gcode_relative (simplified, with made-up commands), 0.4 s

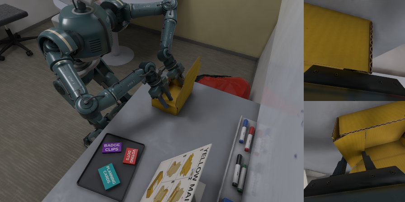R 537 -64 813, 53 8 -84, -3 100 7, 45. L 551 137 777, 68 0 -74, 2 100 1, 9. Base. Camera 773 -712 1531, -31 62 -72, 88 47 3

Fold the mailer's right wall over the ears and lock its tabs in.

T1 G91 G1 X1.4 Y0.7 Z-25.2 A-2.2 B-0.5 C-1.6 S2.8
T2 G91 G1 X0.0 Y0.0 Z0.0 A0.0 B0.0 C0.0 S0.4
